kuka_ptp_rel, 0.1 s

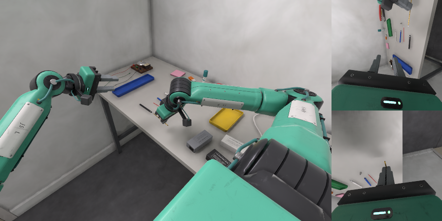R joints 6 76 -12 128 -119 77 -137, 483 -423 65, 39 -1 -92, 5 100 1, 1. L joints 68 -6 -57 68 -94 52 -140, 633 -303 236, 3 -92 -39, 28 39 -88, 36. Torso joints 554. Camera 114 -63 573, 53 -53 -66, -71 -71 0

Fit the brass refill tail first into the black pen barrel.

R: PTP_REL {A1 1.77, A2 -0.56, A3 1.76, A4 -0.24, A5 1.71, A6 0.05, A7 -3.29}
R: GRIP(0.0)
L: PTP_REL {A1 0.01, A2 -0.45, A3 -0.09, A4 -0.55, A5 -0.06, A6 -0.18, A7 -0.19}
